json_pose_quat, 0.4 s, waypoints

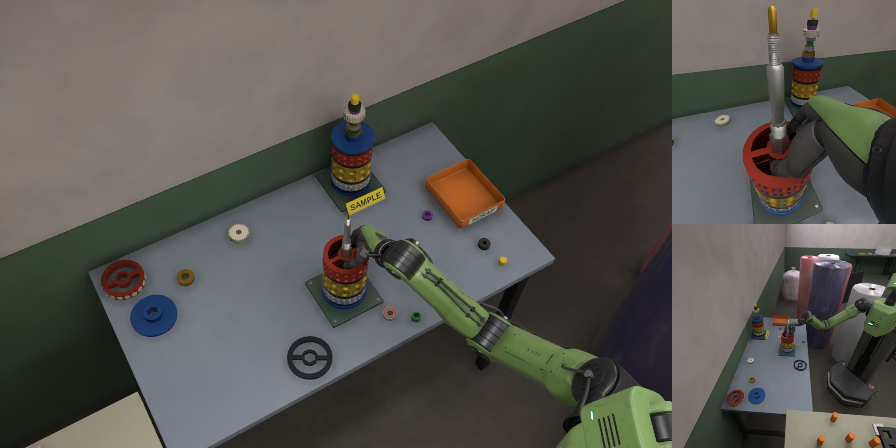R 657 -383 186, 52 17 -84, 32 -95 1, 25, tips 15 20 124, 15 74 126, 7 45 62, -10 43 56. Base. Camera 350 484 1590, 21 -54 -81, -92 -39 2
{"arm": {"position": [0.657, -0.383, 0.186], "rotation": [0.041, -0.946, -0.158, -0.281], "gripper": 0.025, "thumb": [0.015, 0.020, 0.124], "index": [0.015, 0.074, 0.126], "middle": [0.007, 0.045, 0.062], "ring": [-0.010, 0.043, 0.056]}, "base": [0.000, 0.000, 0.000]}

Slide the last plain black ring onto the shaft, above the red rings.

{"arm": {"position": [0.657, -0.384, 0.186], "rotation": [0.040, -0.946, -0.158, -0.280], "gripper": 0.029, "thumb": [0.015, 0.016, 0.124], "index": [0.015, 0.078, 0.125], "middle": [0.006, 0.044, 0.073], "ring": [-0.010, 0.040, 0.065]}}
